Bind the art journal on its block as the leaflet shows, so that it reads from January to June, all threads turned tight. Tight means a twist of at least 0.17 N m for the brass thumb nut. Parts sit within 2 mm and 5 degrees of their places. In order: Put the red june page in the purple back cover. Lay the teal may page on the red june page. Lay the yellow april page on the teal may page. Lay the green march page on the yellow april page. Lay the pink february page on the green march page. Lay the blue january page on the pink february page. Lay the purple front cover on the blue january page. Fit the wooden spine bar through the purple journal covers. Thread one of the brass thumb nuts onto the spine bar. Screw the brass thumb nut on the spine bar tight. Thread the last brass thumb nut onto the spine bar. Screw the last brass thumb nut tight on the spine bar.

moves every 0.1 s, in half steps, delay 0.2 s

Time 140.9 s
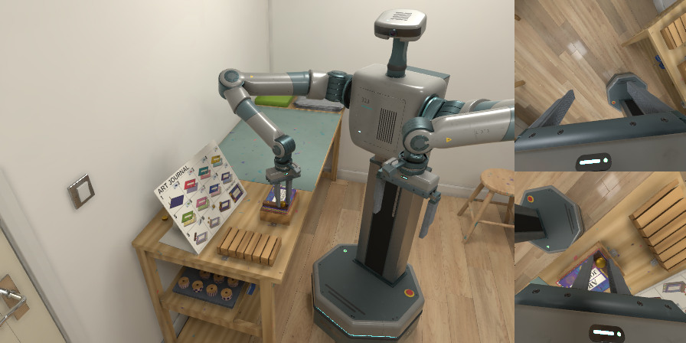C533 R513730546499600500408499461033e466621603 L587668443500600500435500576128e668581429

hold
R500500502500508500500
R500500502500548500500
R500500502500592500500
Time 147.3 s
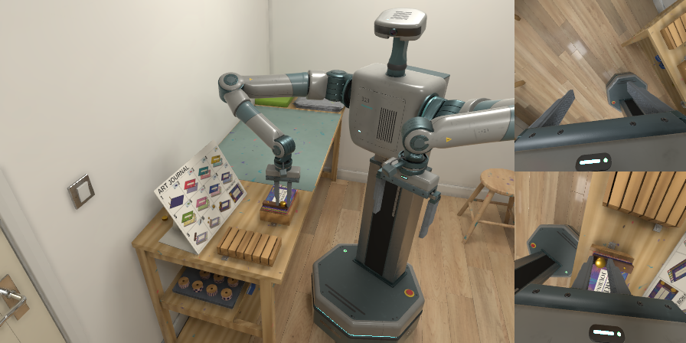C533 R513730546499600500401499510033e466625606 L586668443500600500435500576128e668581429

hold
hold
R500498502500498500482
hold
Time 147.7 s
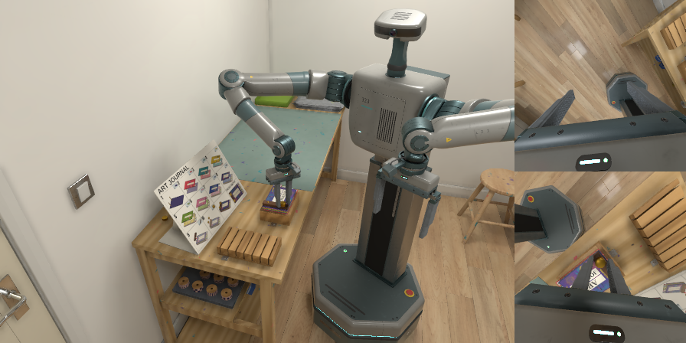C533 R513730546500600500408499460033e466621603 L586668443500600500435500576128e668581429

hold
hold
R500498502500508500500
R500498502500546500500
R500498502500590500500e497516510
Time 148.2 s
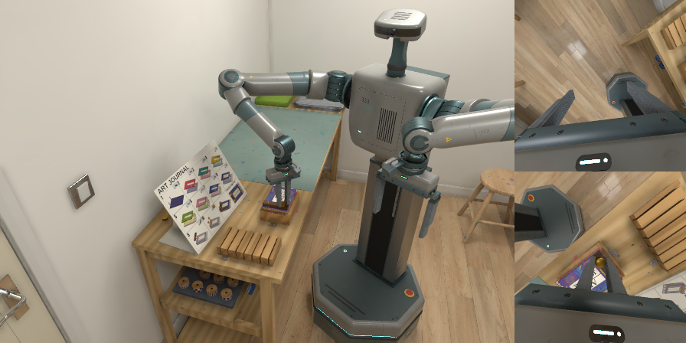C533 R513730546500600500408500460024e466621603 L586668443500600500435500576128e668581429

R500498502500624500500
R500498502498636500500
R500500500498638500500e496530518
R500500500498640500500
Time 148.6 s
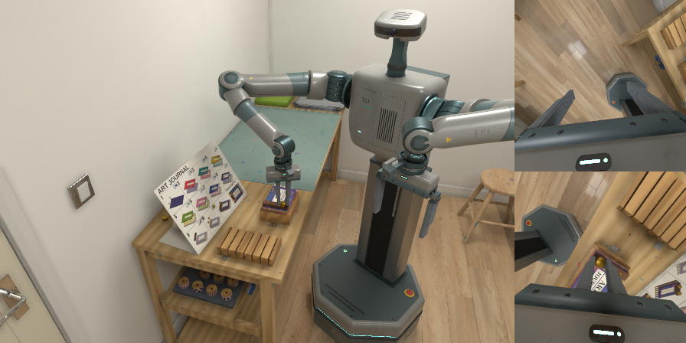C533 R513730546500600500400500500024e466624605 L587668443500600500435500576128e668581429

R500500502500640500500
R500500502500640500500
R500500502498640500500e501532514
R500498502498640500500
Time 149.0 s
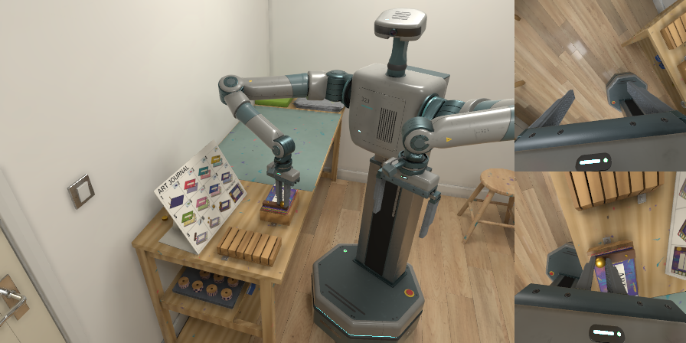C533 R513730546500600500432500574024e466629607 L587668443500600500435500576128e668581429

R500498502498640500500
R500498502498640500500e501526514
R500500502498640500500
R500500502500640502500
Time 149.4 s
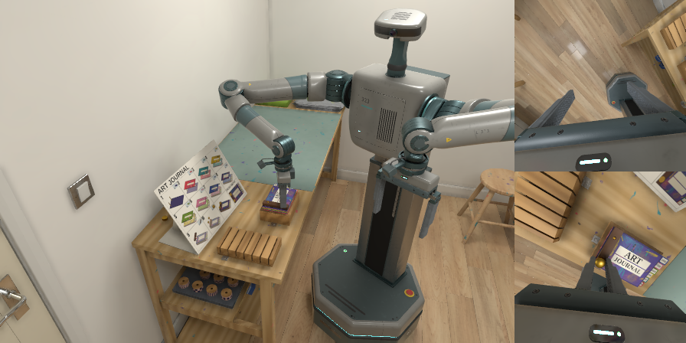C533 R513730546500600500508500600024e466635610 L587668443500600500435500576128e668581429

R500500502500640502500e501530508
R500498502500640500500
R500498502498640500500e503524510
R500500502498640500500
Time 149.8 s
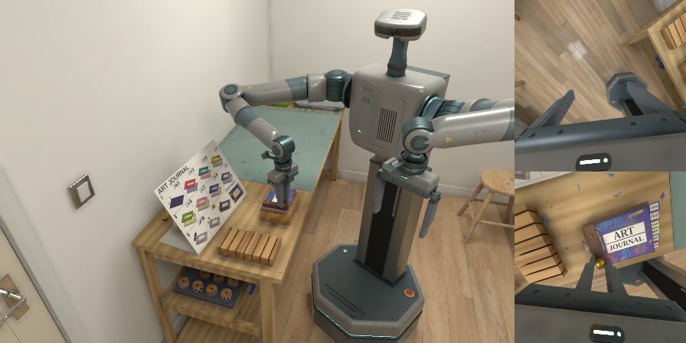C533 R513730546500600500579500561024e466640612 L587668443500600500435500576128e668581429

R500500502498638502500
R500500502500638502500e503530506
R500498502500640500500
R500498502500640500500e504524504
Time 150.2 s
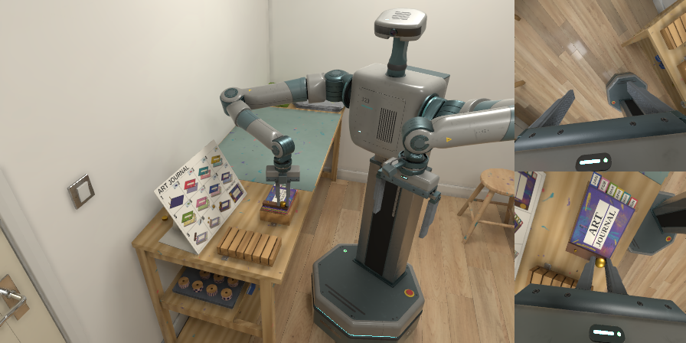C533 R513730546500600500599500483024e466644614 L587668443500600500435500576128e668581429

R500500502498640500500
R500500502498640502500e506526504
R500500502498640500500
R500500502500640500500e506524504
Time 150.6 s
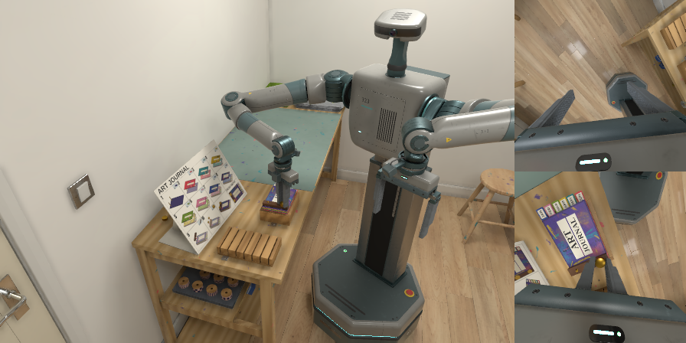C533 R513730546500600500555500416024e467649616 L586668443500600500435500576128e668582429

R500498502500640500500
R500498502500632500500
R500498502500594500500
hold
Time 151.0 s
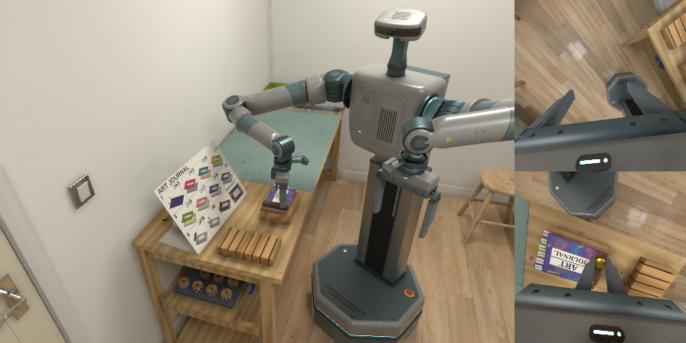C533 R513730546500600500475500403024e468654617 L586668443500600500435500576128e668581429

hold
hold
hold
R500500502500454502510e497488494
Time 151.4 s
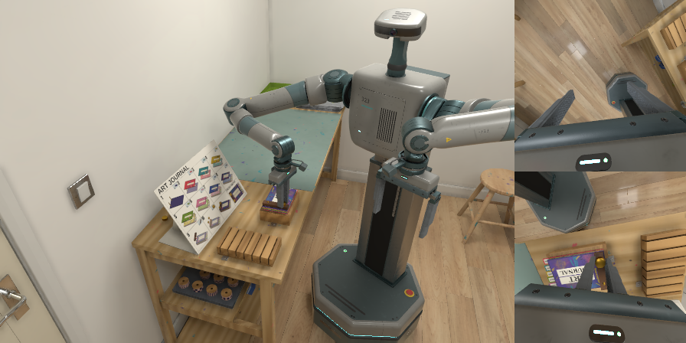C533 R513730546500600500438500421024e469657618 L586668443500600500435500576128e668581429

R500500502500408502509
R502498502500372500500e493470489
R504498502500364500500
R502498500500362500500
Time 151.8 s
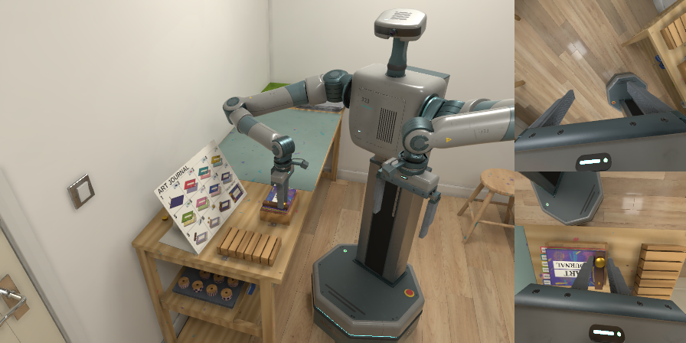C533 R513730546499600500465500406033e468655617 L586668443500600500435500576128e668581429

R502498500500360500500e495472490
R502498500500360500500
R502498502502360500500e493466487
R502498502500360500500
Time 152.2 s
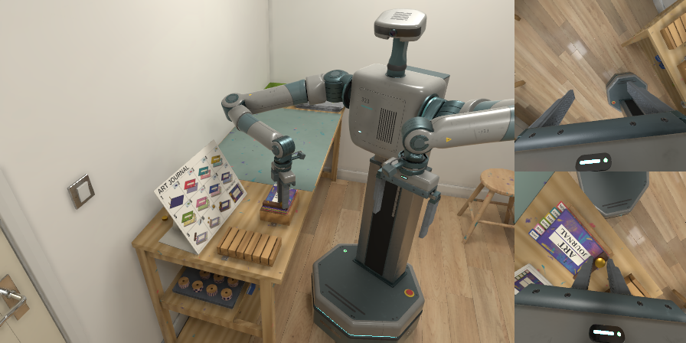C533 R513730546500600500545500411033e467651616 L586668443500600500435500576128e668581429

R500498502500360500500
R502498502500360500500e497472490
R500498502500362500500
R502498502500362500500
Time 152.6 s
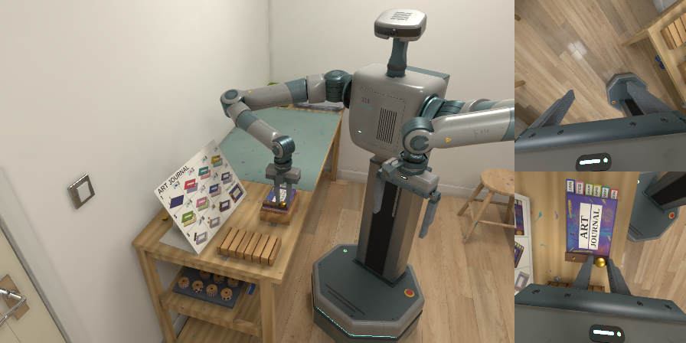C533 R513730546500600500596500473033e466646614 L586668443500600500435500576128e668581429

R502500502502362500500e497472484
R502500502502360500500
R500498500500360500500e497464486
R500498502500360500500
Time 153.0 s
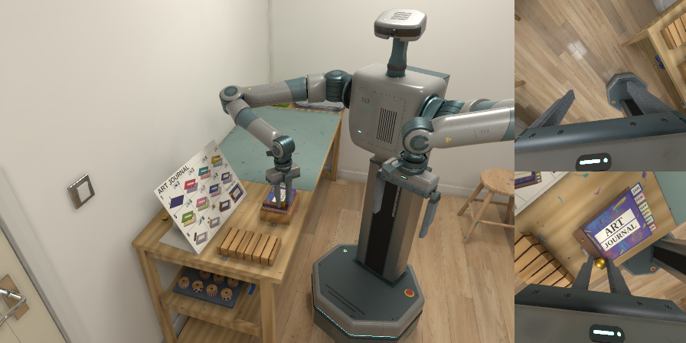C533 R513730546500600500585500552033e466641613 L586668443500600500435500576128e668581429

R500498502500360500500
R502498502500360500500e499470486
R502498502502362500500
R502498502502362500500
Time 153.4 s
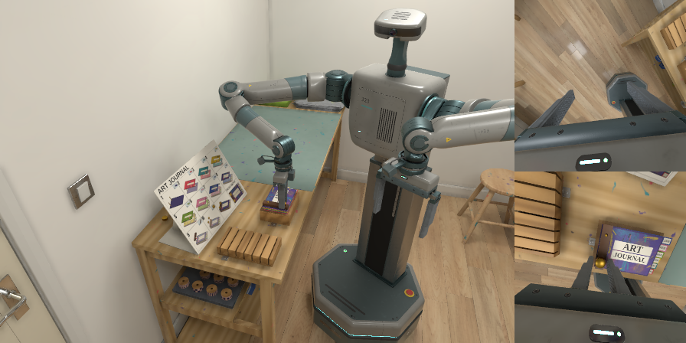C533 R513730546500600500519500598033e466636611 L586668443500600500435500576128e668581429

R502500502502360500500e499470484
R500498500500360500500
R500498502500360500500e501466484
R502498502500360500500
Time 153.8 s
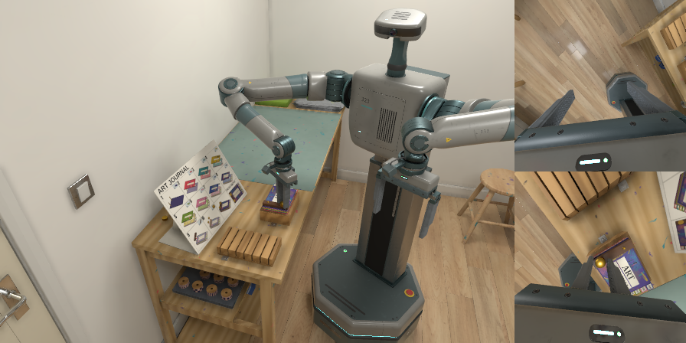C533 R513730546500600500441500581033e466631608 L586668443500600500435500576128e668581429

R502498502500360500500
R502498502500362500500e504466480
R500498502500368500500
R500498502500406502500
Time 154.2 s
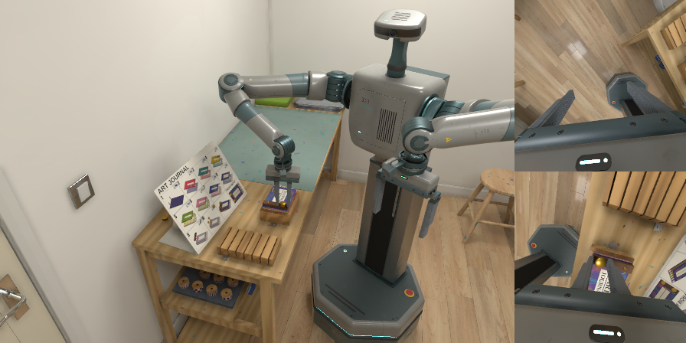C533 R513730546500600500401500511033e466626606 L586668443500600500435500576128e668582429

hold
hold
R502498502500498500482
hold
